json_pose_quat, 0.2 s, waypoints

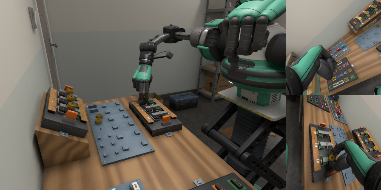R 430 -195 72, 0 1 -100, 61 79 1, 17, tips 14 31 124, 24 64 125, 6 62 124, -10 42 56, -22 42 51. L 431 242 305, 0 0 -100, -100 1 0, 0, tips 21 -44 81, 17 -48 125, 6 -43 74, -10 -40 66, -22 -38 60. Base. Camera 736 500 387, -36 -85 -38, -92 39 0
{"right": {"position": [0.430, -0.195, 0.072], "rotation": [0.000, -0.323, -0.947, -0.003], "gripper": 0.017, "thumb": [0.014, 0.031, 0.124], "index": [0.024, 0.064, 0.125], "middle": [0.006, 0.062, 0.124], "ring": [-0.010, 0.042, 0.056], "little": [-0.022, 0.042, 0.051]}, "left": {"position": [0.431, 0.242, 0.305], "rotation": [0.001, -0.702, 0.712, -0.001], "gripper": 0.000, "thumb": [0.021, -0.044, 0.081], "index": [0.017, -0.048, 0.125], "middle": [0.006, -0.043, 0.074], "ring": [-0.010, -0.040, 0.066], "little": [-0.022, -0.038, 0.060]}, "base": [0.000, 0.000, 0.000]}

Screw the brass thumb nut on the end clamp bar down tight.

{"right": {"position": [0.429, -0.192, 0.073], "rotation": [-0.004, -0.640, -0.768, -0.003], "gripper": 0.003, "thumb": [0.018, 0.044, 0.120], "index": [0.023, 0.056, 0.123], "middle": [0.006, 0.058, 0.122], "ring": [-0.010, 0.041, 0.058], "little": [-0.021, 0.042, 0.051]}, "left": {"position": [0.431, 0.242, 0.306], "rotation": [0.001, -0.699, 0.715, -0.004], "thumb": [0.021, -0.044, 0.080]}, "base": [0.000, 0.001, 0.001]}
